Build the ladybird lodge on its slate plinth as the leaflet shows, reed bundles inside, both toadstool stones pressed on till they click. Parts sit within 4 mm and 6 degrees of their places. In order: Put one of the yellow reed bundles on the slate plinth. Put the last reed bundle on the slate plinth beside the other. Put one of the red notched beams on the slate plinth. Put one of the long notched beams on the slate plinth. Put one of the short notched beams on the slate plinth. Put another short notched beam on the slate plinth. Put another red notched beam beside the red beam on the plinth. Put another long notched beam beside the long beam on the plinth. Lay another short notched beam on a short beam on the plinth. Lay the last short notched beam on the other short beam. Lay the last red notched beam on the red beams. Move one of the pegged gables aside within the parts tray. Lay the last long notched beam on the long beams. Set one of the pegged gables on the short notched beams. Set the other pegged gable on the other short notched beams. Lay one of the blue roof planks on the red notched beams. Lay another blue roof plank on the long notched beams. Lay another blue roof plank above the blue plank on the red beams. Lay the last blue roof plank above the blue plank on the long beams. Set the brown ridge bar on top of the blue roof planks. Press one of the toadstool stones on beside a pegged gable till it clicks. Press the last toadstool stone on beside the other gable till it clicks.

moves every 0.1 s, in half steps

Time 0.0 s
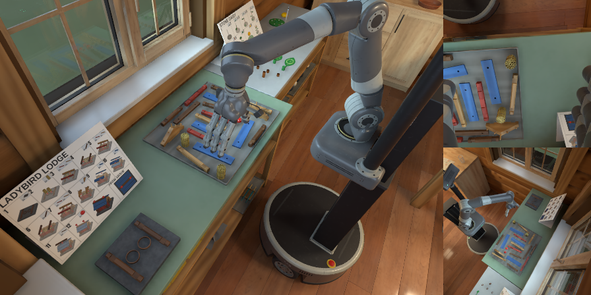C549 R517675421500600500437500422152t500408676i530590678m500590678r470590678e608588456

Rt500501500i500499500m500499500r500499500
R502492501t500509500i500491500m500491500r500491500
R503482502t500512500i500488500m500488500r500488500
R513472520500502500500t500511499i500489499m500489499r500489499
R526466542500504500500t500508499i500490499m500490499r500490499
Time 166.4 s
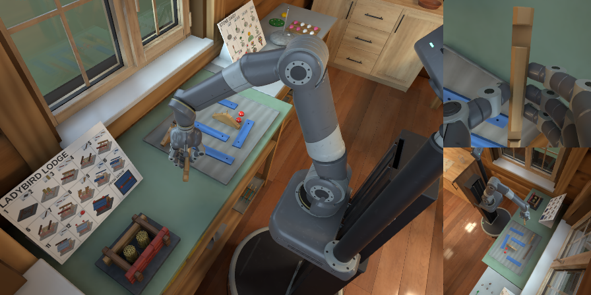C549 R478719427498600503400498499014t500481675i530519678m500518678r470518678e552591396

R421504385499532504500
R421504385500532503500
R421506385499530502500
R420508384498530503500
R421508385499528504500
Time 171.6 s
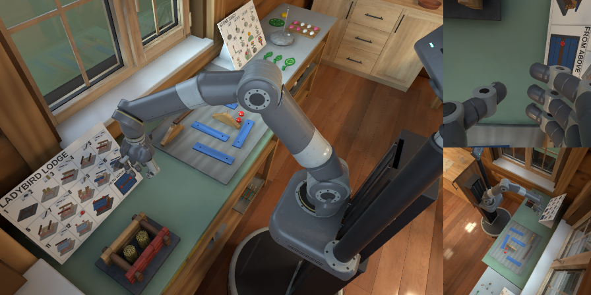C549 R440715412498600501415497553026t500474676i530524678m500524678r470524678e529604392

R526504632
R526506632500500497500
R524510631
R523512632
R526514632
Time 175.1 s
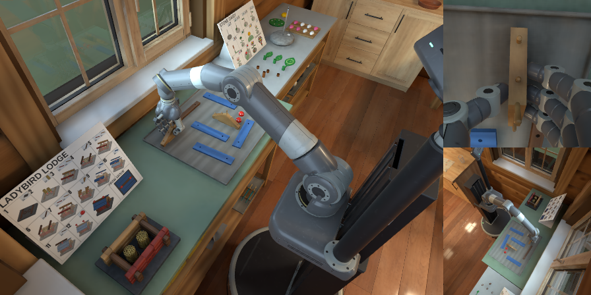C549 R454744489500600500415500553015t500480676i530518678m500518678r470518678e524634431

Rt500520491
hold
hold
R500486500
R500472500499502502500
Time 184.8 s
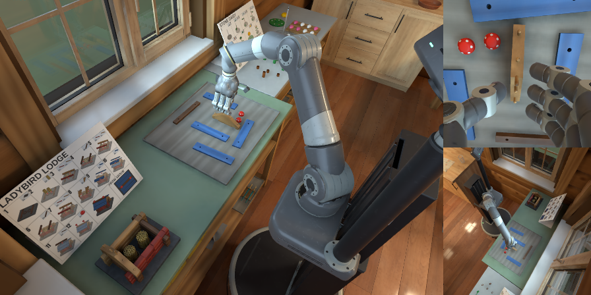C549 R518727515500600500447500415026t500474676i530524678m500524678r470524678e564610441

R501510498
R501522498
R502538497501502498500
R502548497
R501552498
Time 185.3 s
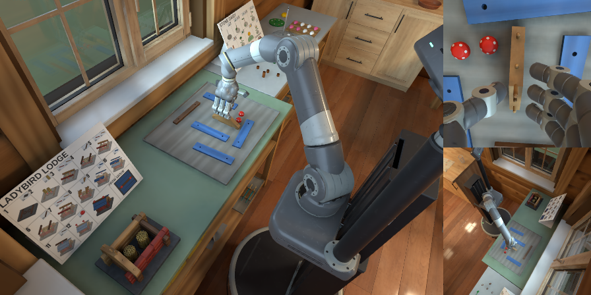C549 R519735515500600501446501416026t500474676i530524678m500524678r470524678e563613443

R500550500
R500536500500500500500
R501522498
R500510500
hold
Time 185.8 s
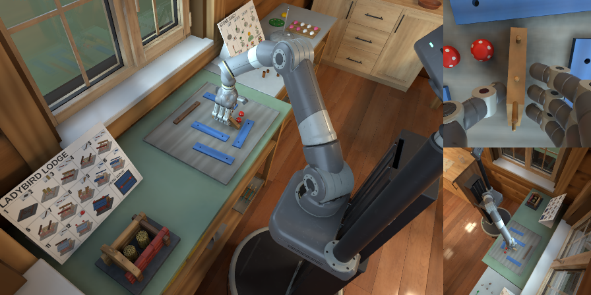C549 R519744515500600501446501416026t500474676i530524678m500524678r470524678e561617446

R500500500
Rt500505500i500496500m500495500r500496500
Ri500495500m500494500r500495500
Rt500505500i500495500m500494500
Rt500505500i500495500m500495500r500495500
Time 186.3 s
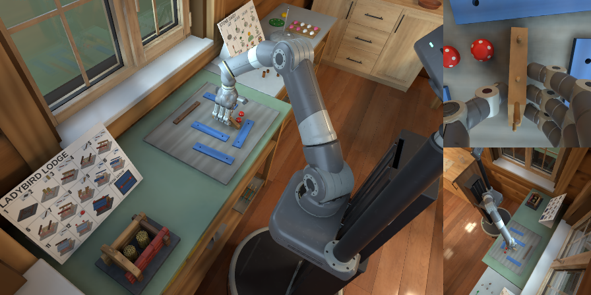C549 R519744515500600501446501416017t500478676i530519678m500519679r470519678e561617446

Rt500505498i500498499m500497498r500498499
Rt500515494i500494498m500492497r500494498
Rt500523490i500490496m500488495r500490496
Rt500520491m500489496
Ri500489496m500487495r500489496
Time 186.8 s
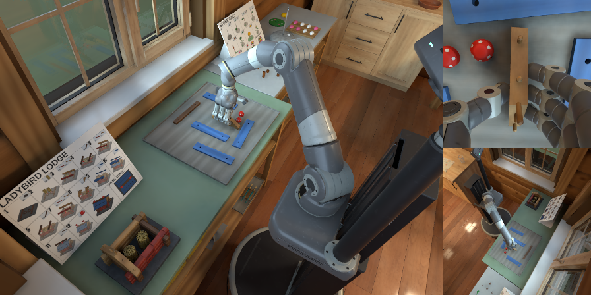C549 R519744515500600501446501416014t500481675i530518678m500518678r470518678e561617446

Rm500487496
Rt500518492
R500498500
R500486500i500490496r500490496
R498472499
R492460484499500502500
R484452465
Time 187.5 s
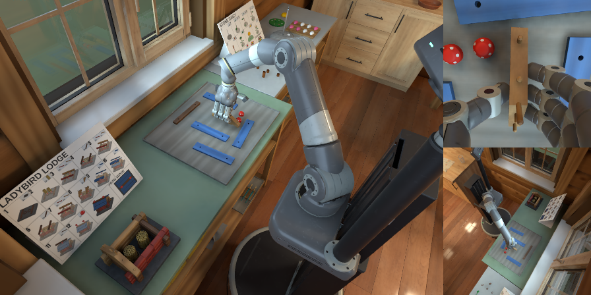C549 R518738514500600500446500416014t500481675i530518678m500518678r470518678e562614444

R471450433
R455454403498500499500
R446460386
R443464379
R444468375497500500500
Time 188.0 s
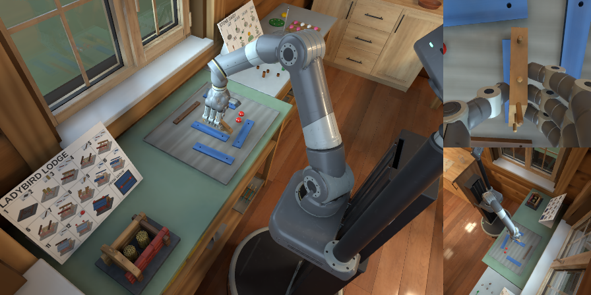C549 R506727488500600500446500416014t500481675i530518678m500518678r470518678e561601427

R442472374
R440476374497498500500
R440480374
R442480374497500500500
R441480373496500502500
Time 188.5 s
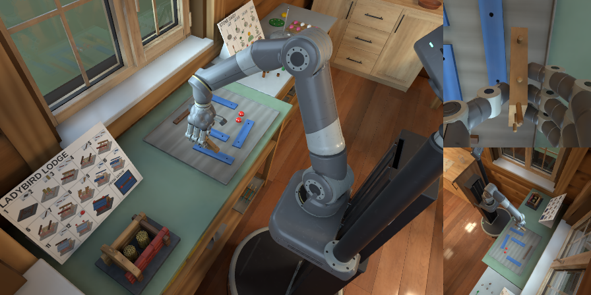C549 R491720453499600499446499416014t500481675i530518678m500518678r470518678e559592411

R442484374
R442486374
R441486373497500500500
R441488373
R442490374496500502500
